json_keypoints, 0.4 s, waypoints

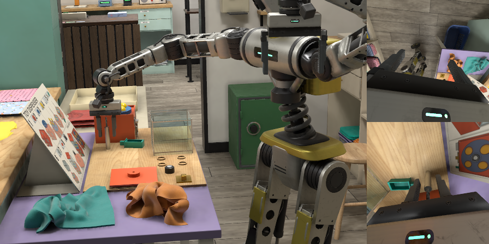R 437 -533 71, 0 0 -100, 89 -46 0, 40. L 340 420 444, 0 0 -100, 84 -54 0, 110. Base. Camera 1163 1461 697, -45 -85 -27, -88 47 -4
{"right": {"points": [436.7, -533.3, 191.2, 410.1, -519.7, 71.2, 463.2, -547.1, 71.2]}, "left": {"points": [339.6, 420.5, 564.0, 394.5, 385.4, 444.1, 284.7, 455.0, 444.0]}, "base": [0.0, 0.0, 0.000]}

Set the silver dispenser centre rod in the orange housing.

{"right": {"points": [436.7, -533.2, 190.9, 427.9, -528.7, 70.9, 445.7, -537.9, 70.9]}, "left": {"points": [339.5, 420.5, 564.0, 394.4, 385.5, 444.1, 284.6, 455.1, 443.9]}, "base": [-0.2, 0.0, 0.000]}
